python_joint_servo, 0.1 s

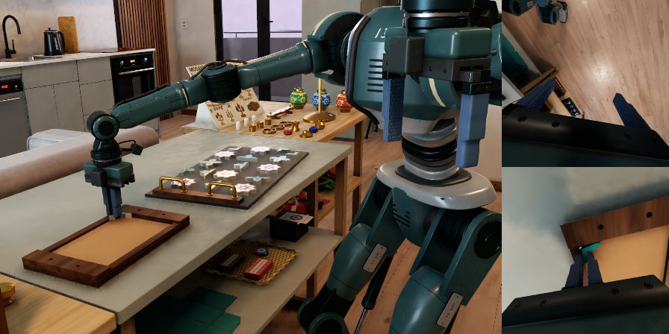R joints 77 14 -96 21 94 -77 -34, 635 -267 36, -2 -1 -100, -67 74 0, 9. L joints 2 109 12 100 111 -99 13, 357 472 339, 0 0 -100, 0 100 0, 110. Torso joints 391. Base. Camera 727 906 479, -34 -89 -29, -93 36 -3
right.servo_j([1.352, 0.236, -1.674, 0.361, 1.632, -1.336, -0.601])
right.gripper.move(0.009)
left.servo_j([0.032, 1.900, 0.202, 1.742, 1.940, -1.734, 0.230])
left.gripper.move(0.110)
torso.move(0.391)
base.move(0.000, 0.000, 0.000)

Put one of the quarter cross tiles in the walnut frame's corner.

right.servo_j([1.376, 0.290, -1.674, 0.469, 1.621, -1.348, -0.548])
right.gripper.move(0.007)
left.servo_j([0.035, 1.899, 0.201, 1.743, 1.939, -1.736, 0.230])
